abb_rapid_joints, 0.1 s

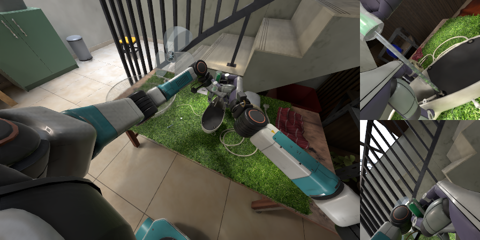R joints 62 22 -70 100 -33 -27 157, 620 156 276, 22 97 -10, 95 -19 26, 13, tips 15 32 121, 21 61 123, 5 59 123, -12 60 119, -27 59 108. L joints 62 24 -33 61 81 -72 -75, 697 130 94, 20 -15 -97, -13 97 -18, 71, tips 15 -6 122, 21 -96 121, 4 -88 123, -13 -86 120, -28 -88 105. Torso joints 185. Camera 175 42 544, 53 35 -77, 55 -84 0
T_ROB_R: MoveAbsJ [62.4,22.1,-70.2,100.1,-33.0,-27.3,157.3], vmax, fine, tool0;
T_ROB_R: g_MoveTo 13.2;
T_ROB_R: Set_thumb [15.0,32.1,121.4];
T_ROB_R: Set_index [20.9,61.3,122.5];
T_ROB_R: Set_middle [4.6,59.4,122.5];
T_ROB_R: Set_ring [-12.4,60.0,119.0];
T_ROB_R: Set_little [-27.4,58.6,107.6];
T_ROB_L: MoveAbsJ [62.1,24.1,-33.0,61.0,81.5,-71.7,-75.3], vmax, fine, tool0;
T_ROB_L: g_MoveTo 71.1;
T_ROB_L: Set_thumb [14.9,-6.1,122.3];
T_ROB_L: Set_index [21.0,-96.1,121.3];
T_ROB_L: Set_middle [3.5,-88.3,123.1];
T_ROB_L: Set_ring [-12.8,-86.3,119.6];
T_ROB_L: Set_little [-27.6,-88.0,104.6];
Set_torso [184.6];

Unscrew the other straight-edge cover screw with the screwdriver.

T_ROB_R: MoveAbsJ [56.3,16.8,-68.1,102.4,-40.1,-43.3,155.5], vmax, fine, tool0;
T_ROB_R: g_MoveTo 0.2;
T_ROB_R: Set_thumb [13.6,56.0,111.3];
T_ROB_R: Set_index [20.8,45.1,117.5];
T_ROB_R: Set_middle [4.6,57.6,122.2];
T_ROB_R: Set_ring [-12.2,55.6,117.7];
T_ROB_L: MoveAbsJ [62.0,24.1,-32.9,60.8,81.4,-71.5,-75.5], vmax, fine, tool0;
T_ROB_L: g_MoveTo 56.3;
T_ROB_L: Set_thumb [17.5,-21.1,121.3];
T_ROB_L: Set_index [21.4,-91.0,122.3];
T_ROB_L: Set_middle [3.8,-81.3,122.9];
T_ROB_L: Set_ring [-12.6,-85.3,119.6];
T_ROB_L: Set_little [-27.6,-88.1,104.9];
